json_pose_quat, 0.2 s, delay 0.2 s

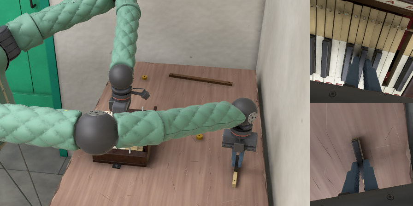R 1012 -46 31, 0 0 -100, 100 -9 0, 10. L 595 68 62, -1 0 -100, -1 -100 0, 10. Base. Camera 892 -1284 1024, -11 84 -53, 99 13 1
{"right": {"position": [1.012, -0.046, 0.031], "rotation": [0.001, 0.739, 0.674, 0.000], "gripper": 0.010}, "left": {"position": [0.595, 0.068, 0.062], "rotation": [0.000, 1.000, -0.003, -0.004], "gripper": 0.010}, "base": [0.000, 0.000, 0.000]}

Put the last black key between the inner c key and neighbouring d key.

{"right": {"position": [1.012, -0.046, 0.030], "gripper": 0.000}, "left": {"position": [0.595, 0.067, 0.059], "rotation": [0.000, 1.000, -0.003, 0.000], "gripper": 0.000}}
